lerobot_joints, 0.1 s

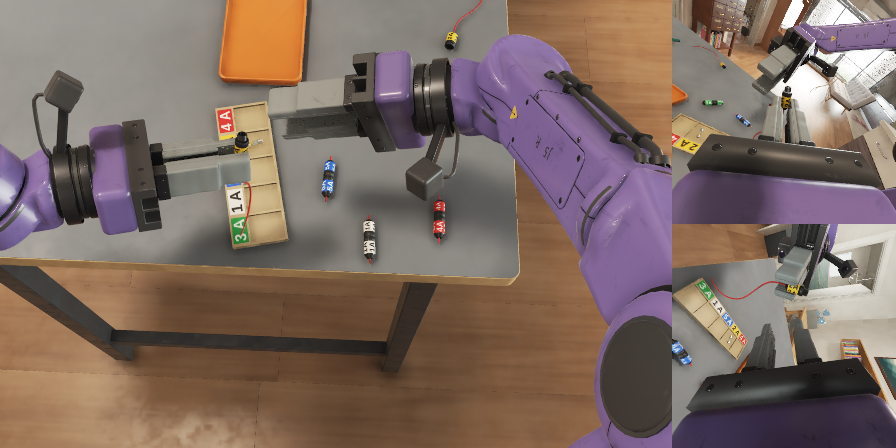R joints 149 23 -1 97 84 -85 -10, 547 -164 167, 16 95 -27, 4 27 96, 28. L joints 114 31 64 103 45 -22 92, 503 -111 169, 12 -98 -15, -92 -17 36, 11. Torso joints 576. Camera 200 -170 769, 36 -4 -93, -11 -99 0
{"right_j1.pos": 149.1, "right_j2.pos": 23.1, "right_j3.pos": -0.9, "right_j4.pos": 96.6, "right_j5.pos": 84.2, "right_j6.pos": -84.9, "right_j7.pos": -10.2, "right_grip.pos": 30, "left_j1.pos": 113.9, "left_j2.pos": 31.4, "left_j3.pos": 64.3, "left_j4.pos": 103.3, "left_j5.pos": 44.7, "left_j6.pos": -22.4, "left_j7.pos": 91.5, "left_grip.pos": 11, "t1.pos": 576.0}

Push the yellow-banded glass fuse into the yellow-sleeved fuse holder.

{"right_j1.pos": 138.4, "right_j2.pos": 18.0, "right_j3.pos": 2.1, "right_j4.pos": 82.7, "right_j5.pos": 81.1, "right_j6.pos": -93.0, "right_j7.pos": 29.0, "right_grip.pos": 30, "left_j1.pos": 113.9, "left_j2.pos": 31.4, "left_j3.pos": 64.3, "left_j4.pos": 103.2, "left_j5.pos": 44.7, "left_j6.pos": -22.5, "left_j7.pos": 91.7, "left_grip.pos": 0, "t1.pos": 575.6}
